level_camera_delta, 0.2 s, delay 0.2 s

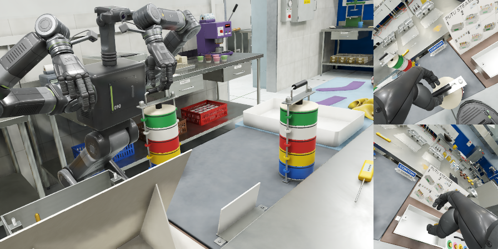R -301 206 795, 0 100 0, 58 0 -81, 47, tips 15 16 125, 23 77 125, 6 78 125, -10 40 66, -22 39 59. L -116 214 985, -23 96 14, -67 -27 69, 26, tips 15 -27 124, 24 -68 125, 6 -67 126, -10 -39 63, -22 -39 58. Base. Camera 542, -3 34 94, 100 9 0

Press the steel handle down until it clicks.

R500500500500500500501t500500500i500500500m500499500r500501500l501500500 L497491503484503474501t500500499m500500500r500499502l501500502 B500500500
